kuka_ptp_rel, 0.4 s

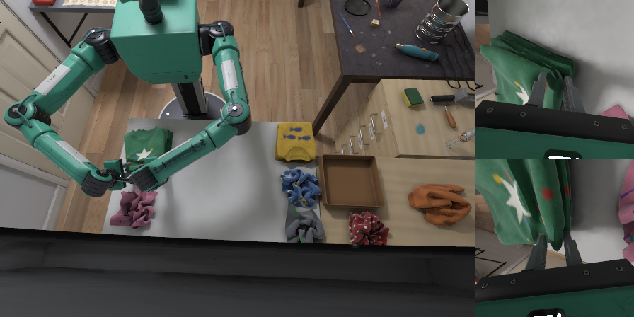R joints 92 34 -95 84 -62 105 -38, 560 -177 68, -53 3 -85, 85 2 -53, 26. L joints 93 9 -96 71 124 -97 -26, 556 -39 69, -52 -6 -85, 85 1 -53, 26. Torso joints 478. Base. Camera 905 272 970, -37 1 -93, 6 100 -1

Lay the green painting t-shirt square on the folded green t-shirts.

R: PTP_REL {A1 7.04, A2 -2.96, A3 -6.20, A4 -6.40, A5 5.39, A6 1.04, A7 -4.56}
L: PTP_REL {A1 2.66, A2 -2.00, A3 0.97, A4 -6.77, A5 1.62, A6 -4.80, A7 -2.82}
SET_torso({t1 4.6})
